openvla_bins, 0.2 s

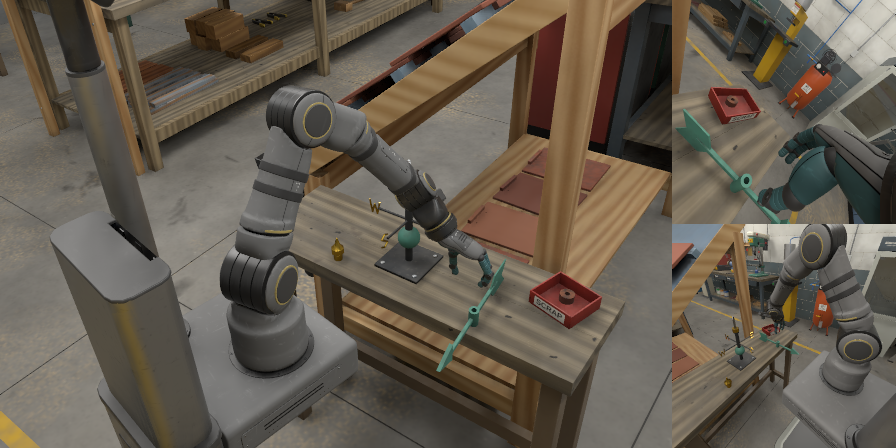R 266 101 1330, 12 75 65, 83 28 -48, 46, tips 13 10 105, 17 69 106, 3 69 105. Base. Camera 1758, -6 -81 -58

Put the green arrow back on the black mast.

131 148 138 128 128 128 146 128 128 128 128 128 128 128 128 128 128 128 128
